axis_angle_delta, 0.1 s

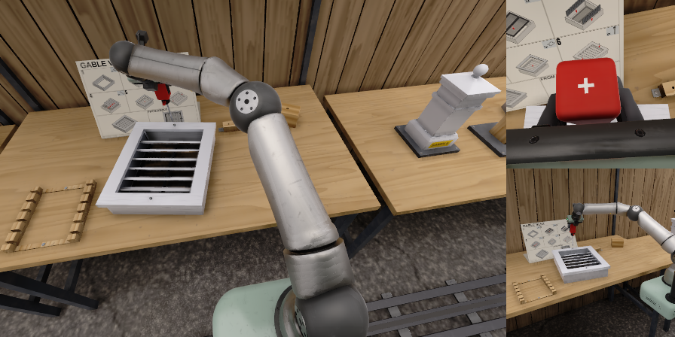R 765 325 266, 70 -9 -71, -12 -99 0, 42. Base. Camera 7 138 696, 62 -10 -78, -17 -99 0

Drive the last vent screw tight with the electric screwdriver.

position: 0.3 0.0 -1.0; rotation: 0.28 -0.70 0.65 0.2; gripper: 3.2
base: 0.0 0.0 0.0
